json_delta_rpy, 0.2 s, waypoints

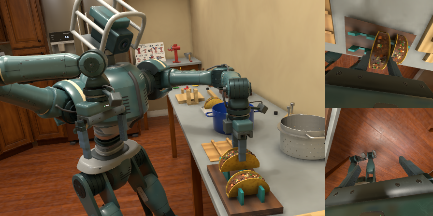R 320 -302 258, 0 -1 -100, 0 -100 1, 110. L 527 35 129, 0 -1 -100, 68 -73 1, 46. Base. Camera 860 -709 543, -61 73 -29, 78 62 -10

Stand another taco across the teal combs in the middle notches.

{"left": {"position": {"x": -0.1, "y": -0.1, "z": -17.0}, "rotation": {"roll": 0.4, "pitch": -0.3, "yaw": 0.0}, "grip": 0.40}}
